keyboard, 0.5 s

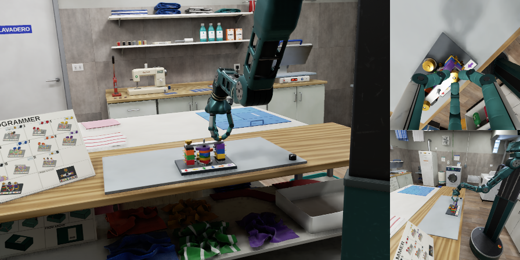R 75 343 1303, 0 100 0, 38 0 -92, 18, tips 0 -20 152, 14 8 151, -14 8 152. Base. Camera 473, -1 23 97, 100 5 0

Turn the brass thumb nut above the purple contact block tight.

> z6 thumb 0 -24 10 index 23 15 14 middle -23 15 14
